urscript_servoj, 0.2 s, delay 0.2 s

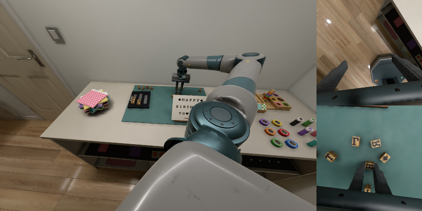R joints 87 99 -101 95 -91 75 60, 358 -729 31, 0 0 -100, 91 42 0, 23. L joints 106 42 -90 104 -76 97 -117, 579 218 263, 0 0 -100, 0 -100 0, 128. Torso joints 663. Base. Head -55 46. Camera 100 -68 590, 40 -57 -72, -82 -57 0
servoj([1.5235, 1.7356, -1.7706, 1.6520, -1.5859, 1.3168, 1.0518]) # right
rq_move(209) # right
servoj([1.8542, 0.7342, -1.5783, 1.8192, -1.3215, 1.6938, -2.0404]) # left
rq_move(0) # left
set_torso([0.663])
set_base([0.000, 0.000, 0.0000])
set_head([-0.9610, 0.7988])

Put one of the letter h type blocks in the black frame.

servoj([1.5476, 1.7260, -1.6737, 1.6946, -1.5854, 1.4372, 1.0945]) # right
rq_move(221) # right
servoj([1.8536, 0.7339, -1.5785, 1.8179, -1.3217, 1.6938, -2.0415]) # left
set_base([0.000, 0.000, -0.0003])
